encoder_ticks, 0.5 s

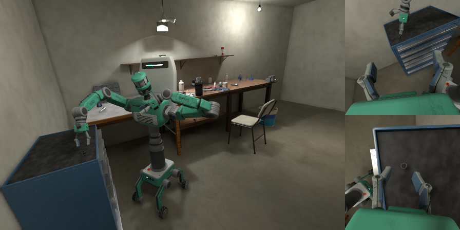R joints 128 -6 31 54 -14 -55 163, 683 -12 133, 28 28 -92, 69 -72 -1, 50. L joints 155 79 68 135 109 49 20, 390 253 301, 65 -62 -43, -70 -71 -2, 116. Torso joints 228. Base. Camera 1100 1031 621, -77 -55 -33, -56 83 -8
3504,1978,2406,2667,1886,1427,3905,50,3811,2948,2819,3583,3283,2605,2272,116,228,0,0,2048

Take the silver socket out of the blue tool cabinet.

3497,1969,2400,2657,1885,1426,3912,50,3811,2947,2820,3583,3284,2604,2272,116,228,0,0,2048
